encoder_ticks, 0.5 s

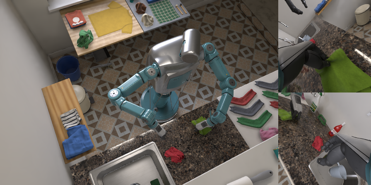R joints 73 81 -49 116 87 -71 12, 458 -357 1102, 0 1 -100, 93 37 0, 36, tips 15 21 125, 21 72 125, 4 73 125. L joints 81 11 -76 67 94 -65 -40, 526 -38 960, 0 2 -100, 0 100 2, 0, tips 16 -37 125, 22 -51 126, 4 -51 126. Torso joints 322. Base. Camera 673 -656 2539, -35 19 -92, 42 91 3
2883,2971,1486,3365,3039,1240,2190,36,15,21,125,21,72,125,4,73,125,2972,2173,1181,2812,3118,1306,1589,0,16,-37,125,22,-51,126,4,-51,126,322,0,0,2048

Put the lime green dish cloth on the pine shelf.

2884,2971,1487,3365,3039,1238,2190,36,15,21,125,21,72,126,4,73,125,2986,2224,1256,2874,3194,1332,1587,0,22,-87,93,16,-17,105,6,-32,115,321,0,0,2048
